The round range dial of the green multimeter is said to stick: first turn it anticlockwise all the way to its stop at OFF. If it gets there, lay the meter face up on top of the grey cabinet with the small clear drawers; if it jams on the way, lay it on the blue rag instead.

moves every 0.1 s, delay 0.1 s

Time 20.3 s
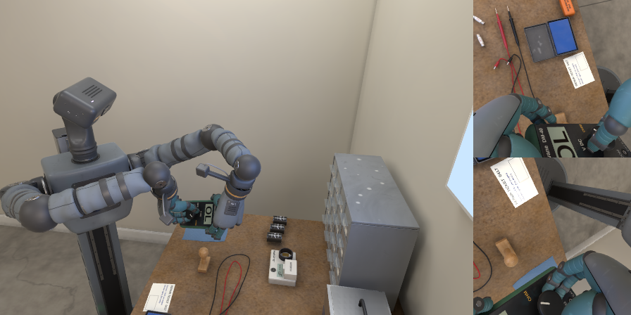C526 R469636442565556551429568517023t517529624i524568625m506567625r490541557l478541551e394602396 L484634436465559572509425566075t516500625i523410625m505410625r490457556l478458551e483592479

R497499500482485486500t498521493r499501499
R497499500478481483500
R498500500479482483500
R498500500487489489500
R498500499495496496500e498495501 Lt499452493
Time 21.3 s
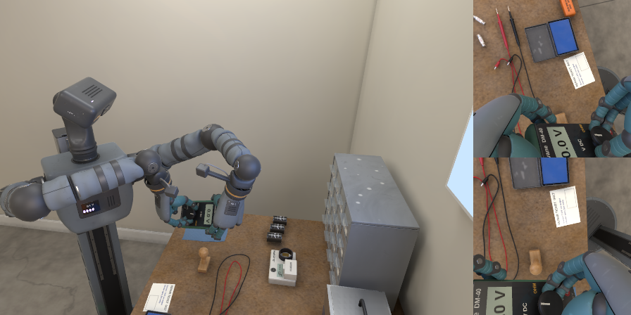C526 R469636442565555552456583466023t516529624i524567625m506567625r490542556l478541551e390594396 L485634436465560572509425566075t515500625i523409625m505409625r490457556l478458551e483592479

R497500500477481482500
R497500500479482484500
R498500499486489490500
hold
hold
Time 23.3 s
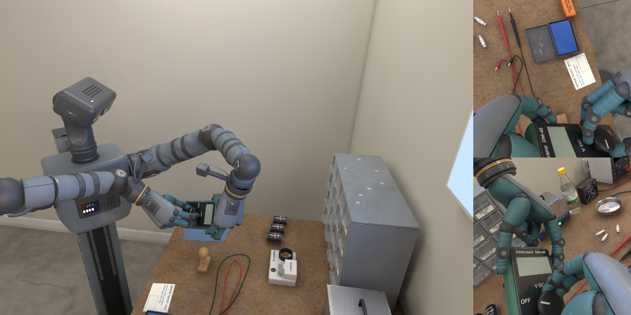C526 R468637442565556552553516417023t518529624i524567625m506566625r490542556l478541551e380589392 L485634435465560572509426567075t514500625i524410625m506409625r490457556l478458551e483592479

R499499498498500499500 Lt503452493
Rt494521493
hold
Rt495516495i499491498m501495498
Rt498505498i500497499m500498499
Rt500499500i500501500m500501500
Rt500499500i500501500
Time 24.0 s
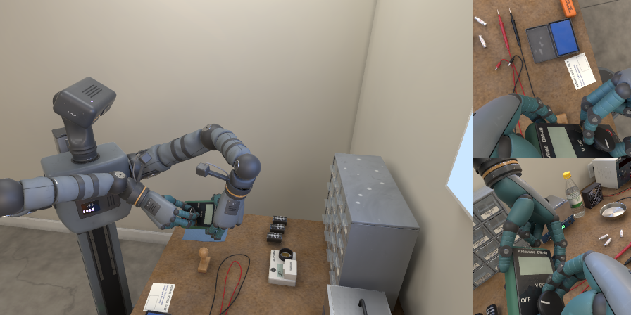C526 R468637442564556552554515417024t518528624i524568625m506567625r490543556l478541551e380589392 L485634436465560572509426567075t514500625i524410625m506409625r490457556l478458551e483592479

Rt499499500i500502500m500502500
Rt499500500i500503500m500503500 Lt504452493i498530497
R499499499t498496500i500506500m500506500r500499501l500499501
Rt497490500i500510500m500510500r500499502l501498503
Rt496483499i500514500m500514500r500498506l501498505
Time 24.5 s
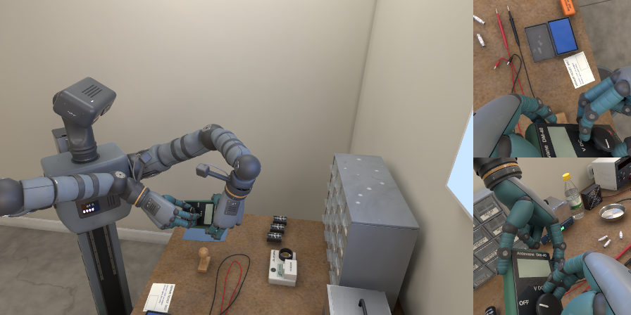C526 R468636442565556551553514417034t519522625i524572625m506571626r490542556l478541551e380589392 L485634436465559573509425566075t515500625i524410625m506409626r490457556l478458551e483592478

Rt496481499i500514500m500515500r500499504
Rt498489500
Rt500497501r500500502l500500502
hold
Rt500501500r500500502l500500502
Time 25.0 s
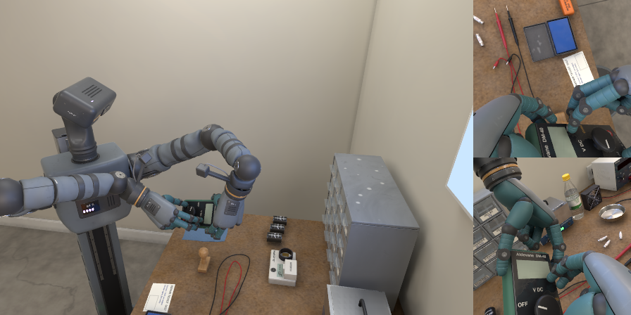C526 R468636441565556551553514417071t515503625i524589626m506589626r490541562l479539557e380589392 L484634436465559573510425565075t515500625i524410625m506410626r490457556l478458551e483592478

Rr500500502
Rr500500502l500500502
R498499500r500500502
R494496497e494496499
R490493494
R486489491l501500500
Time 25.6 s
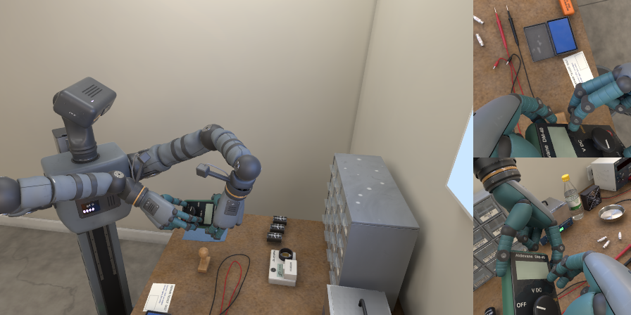C526 R467635440565556551553514417070t515504624i524589626m506589626r490541566l478539560e377588392 L485634436465559573510425565075t515500625i524410625m506410626r490457556l478458551e483592478

R482486488
R477483484
R474482482
R476483484
R479486487e469497497
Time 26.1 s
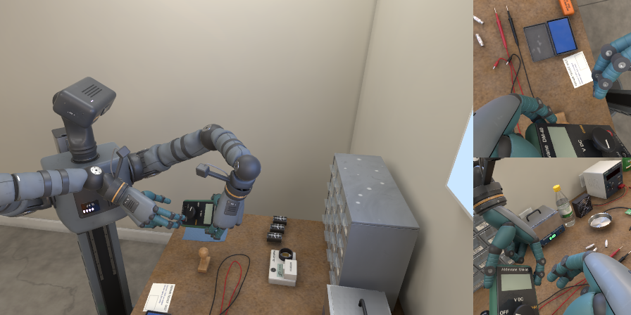C526 R456627432565556551553514417070t515504624i524589626m506589626r490541566l479539560e363585388 L484634436465559573510425565075t515500625i524410625m506410626r490457556l478458551e483592478

R484490490e476498499
R488493493
R493496496
hold
hold
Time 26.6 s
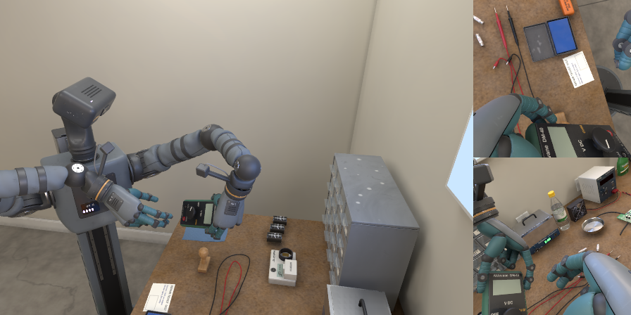C526 R450623428565556551553514417070t515504624i524589626m506589626r490541566l479539560e351584387 L484634436465559573510425565075t515500625i524410625m506410626r490457556l478458551e483592478

L503496502498496499500
L508492503496492498500
L512490505494488497500
L514489506493486497500
L517487507492483496500
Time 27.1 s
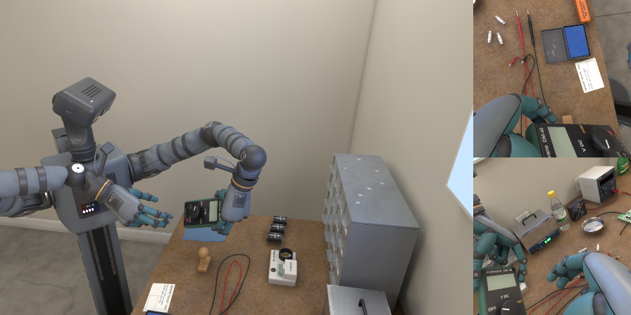C526 R450623428565556551553514417070t515504624i524589626m506589626r490541566l479539560e351584387 L489631437458565563498430571075t515500625i524410625m506409626r490457556l478458551e484591483

L519486507492481496500
L519485507491481496500
L519485507491481495500
L519485508491480495500
L518485508491480496500
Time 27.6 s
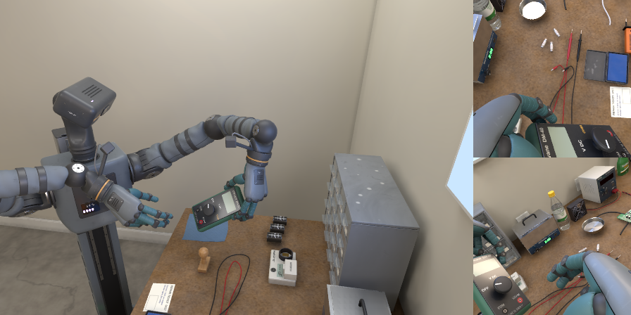C526 R450623428565556551553514417070t515504624i524589626m506589626r490541566l479539560e351584387 L501624440446579529462446575075t515500625i524410625m506410626r490457556l478458551e485591498

L518486508490481496500
L518486507490481495500
L518485507491480495500
L517485508491481496500
L517486508490481496500
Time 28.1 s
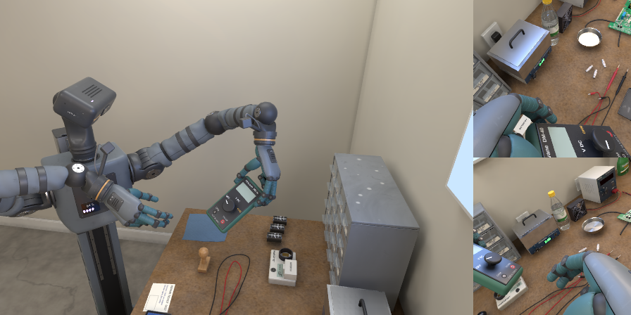C526 R450623428565556551553514417070t515504624i524589626m506589626r490541566l479539560e351584387 L511617442448585497434462565075t515500625i524410625m506410626r490457556l478458551e484592508

L517486508490481495500
L517486507491480495500
L517486507491480496500t505452494m499528495
L517486507490481496500
L517487507490481495500
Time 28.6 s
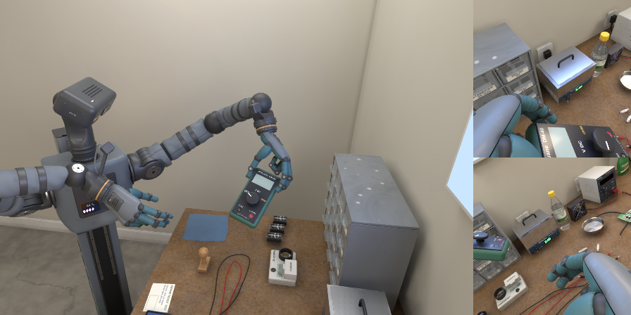C526 R450623428565556551553514417070t515504624i524589626m506589626r490541566l479539560e351585387 L522610444462586465412478541075t515501625i524410625m506410626r490457556l478458551e483595519

L517487507490480495500
L517487507490480495500
L519487507490481495500
L521489508491481496500e502509503
L525490508490480496500e502508502
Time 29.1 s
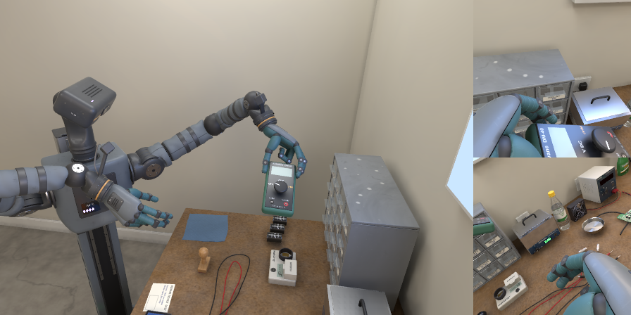C526 R450623428565556551553514417070t515504624i524589626m506589626r490541566l479539560e351585387 L535604447488579440401492509075t515501625i524410625m506410626r490457556l478458551e482599525

L529491508490480495500
L535493510490481495500
L541496511490481495500
L546499512492483496500
L549502512493486496500
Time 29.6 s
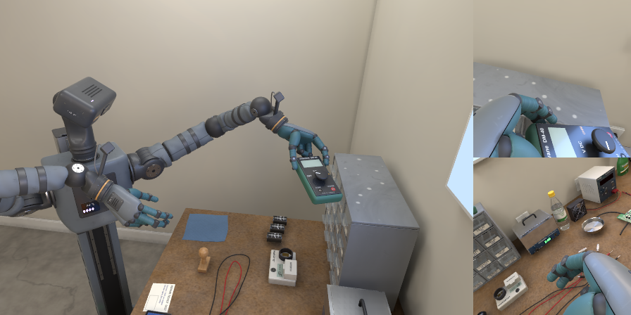C526 R450623428565556551553514417070t515504624i524589626m506589626r490541566l479539560e351585387 L556601451519567428404498473075t515501625i524411625m506410626r490457556l478458551e483601525

L551504512493487496500
L550504511493487496500
L547504511494488496500
L542506510494489497500
L532512507495491497500
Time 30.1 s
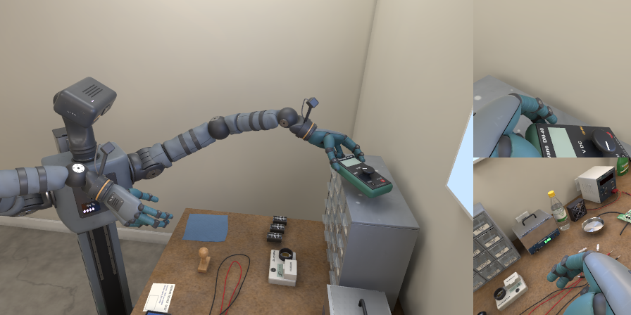C526 R450623428565556551553514417070t515504624i524589626m506589626r490541566l479539560e351585387 L587604458541557428413499450075t515501625i524411625m506410626r490457556l478458551e487598508

L521519504496494498500
L510521503498496499500
L502518502499498499500
L497512501
L496507501t506452494i497529497m499527495
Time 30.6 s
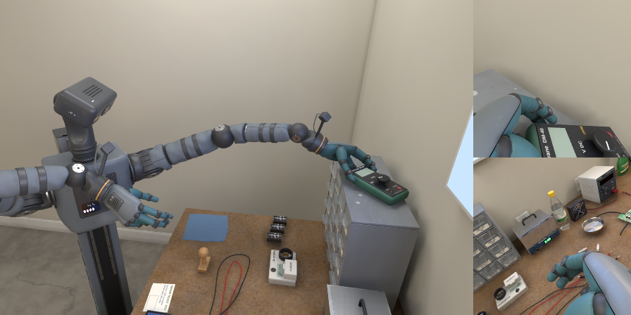C526 R450623428565556551553514417070t515504624i524589626m506589626r490541566l479539560e351584387 L595614459546553429417499445075t515501625i524411625m506410626r490457556l478458551e489602504

hold
L497501500
hold
hold
L497500501t502463498i499522499m500520497
Lt500487501i500507500m500507499
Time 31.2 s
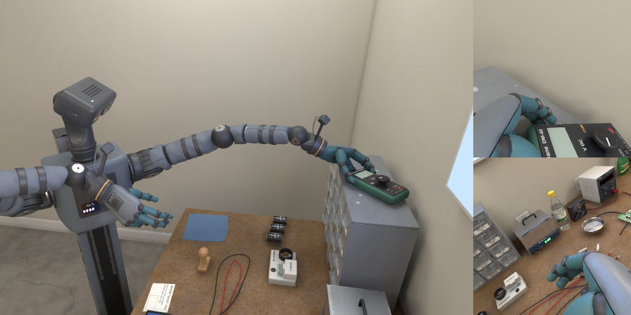C526 R450623428565556551553514417070t515504624i524589626m506589626r490541566l479539560e351585387 L595615459547553429417499445076t517501625i523410625m505411626r490457556l478458551e489602504

Lt500501500i500499500m500499500
Lt500501500i500499500
Lt501501500i500498500m500499500
Lt501501500i500498500m500498500
Lt501504500i500493500m500493500r500501501l500501501
Lt500508498i500487499m500486499r500501502
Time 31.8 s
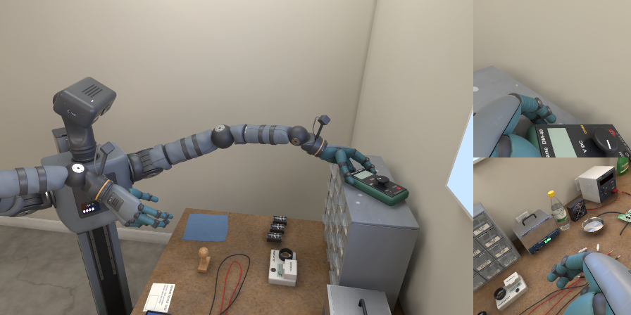C526 R450623428565556551553514417070t515504624i524589626m506589626r490541566l479539560e351585387 L595615459546553429417499445083t516505624i523407625m505407626r490457556l478458551e489603504

Lt499506499i500489499r500502506l501502505
Lm501493499r500501504l501501503
Ll501502503
Lr500502503l501501504
Lt499500500r500502504
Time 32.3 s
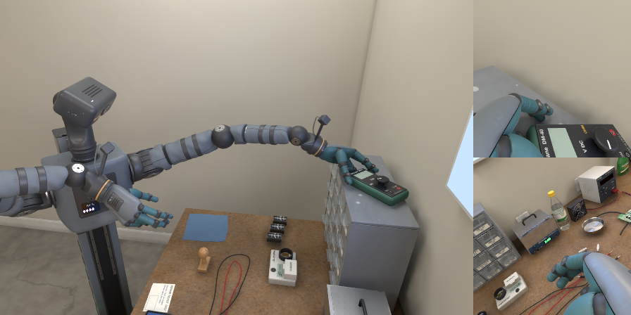C526 R450623428565556551553514417070t515504624i524589626m506589626r490541566l479539560e351585387 L595615459546553429417499445096t516512623i523394624m506394625r490459561l478461555e489603504

Ll500499503
Lr500500502l500500501
Lr500499501l500500501
Lr500499501
Lr500499501
L496498501
L494495504
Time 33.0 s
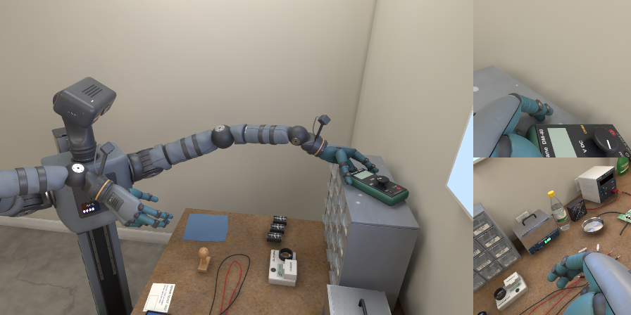C526 R450623428565556551553514417070t515504624i524589626m506589626r490541566l479539560e351585387 L595615459546553429417499445096t515512623i523394624m506394625r490460566l478461560e489602504

L491491509
L487485514
L483481517
L477478518
L471476518
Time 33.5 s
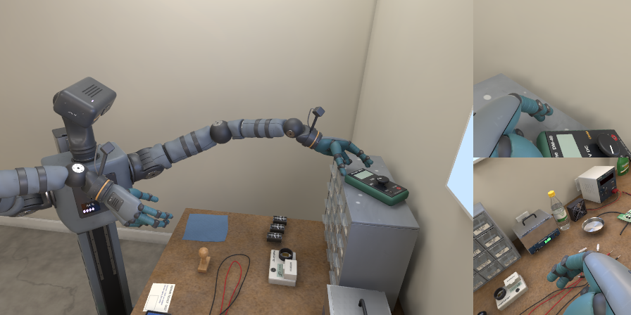C526 R450623428565556551553514417070t515504624i524589626m506589626r490541566l479539560e351585387 L590610464546553429417499444096t515512623i523394624m506394625r490460566l478461560e487601512

L467475517
L467477515
L470480513
L475483511
L480486508
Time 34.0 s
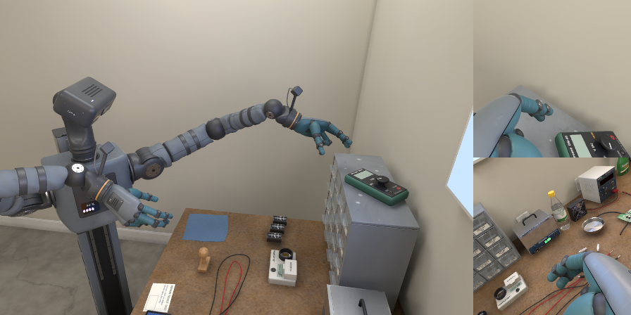C526 R450623428565556551553514417070t515504624i524589626m506589626r490541566l479539560e351585387 L573596474547553429417499444096t515512623i523394624m506394625r490460566l478461560e482606528

L485490505
L491495503
hold
hold
hold
hold
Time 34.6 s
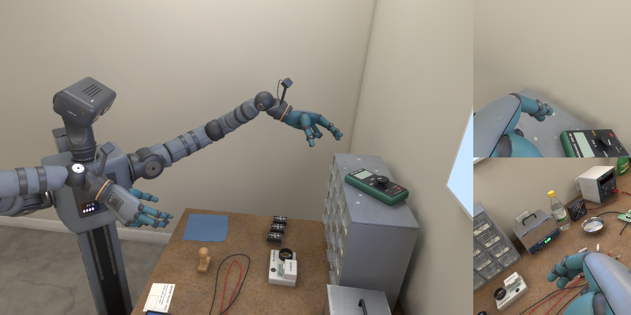C526 R450623428565556551553514417070t515504624i524589626m506589626r490541566l479539560e351585387 L569593476546553429417499445096t515512623i523394624m506394625r490460566l478461560e482607530

L498498500
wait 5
L497499500
hold
hold
hold
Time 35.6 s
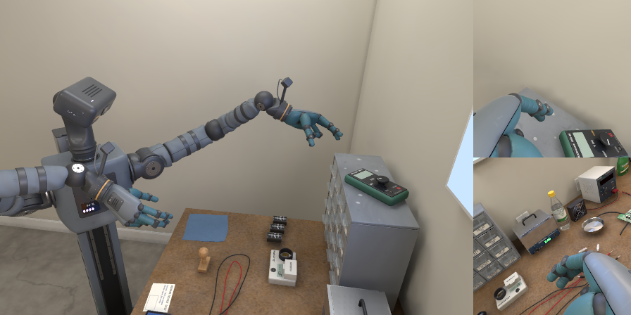C526 R450623428565556551553514417070t515504624i524589626m506589626r490541566l479539560e351585387 L569593476546553429417499445096t515512623i523394624m506394625r490460566l478461560e482607530

hold
hold
hold
hold
hold
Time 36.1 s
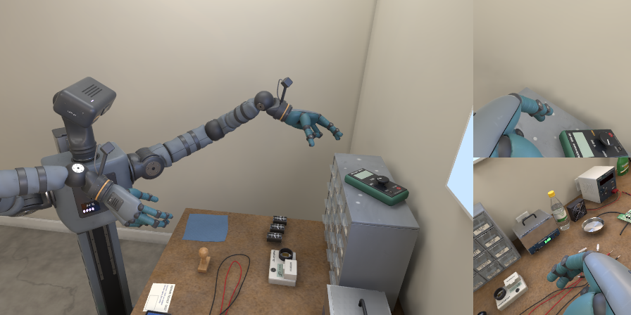C526 R450623428565556551553514417070t515504624i524589626m506589626r490541566l479539560e351585387 L569593476546553429417499445096t515512623i523394624m506394625r490460566l478461560e482607530

hold
hold
hold
hold
hold
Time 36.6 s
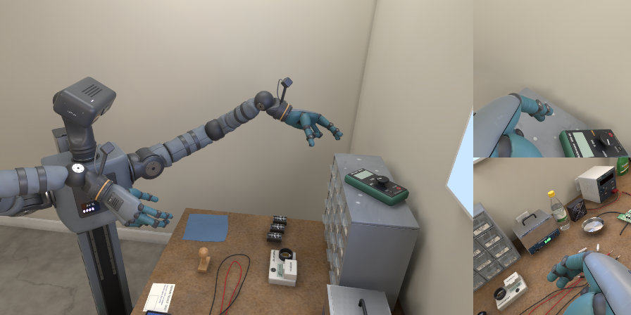C526 R450623428565556551553514417070t515504624i524589626m506589626r490541566l479539560e351585387 L569593476546553429417499445096t515512623i523394624m506394625r490460566l478461560e482607530

done
